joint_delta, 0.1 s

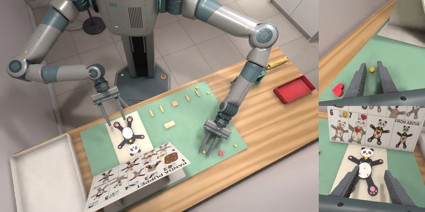R joints 71 36 -89 131 -156 76 74, 600 -39 112, 68 33 -65, 43 -90 0, 67. L joints 98 61 -138 92 -66 -4 -20, 726 421 31, 72 -36 -60, -45 -89 0, 30. Torso joints 683. Base. Camera 893 181 1005, -39 0 -92, -4 100 1

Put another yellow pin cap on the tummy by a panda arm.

L498500503499499502501470 B500500500
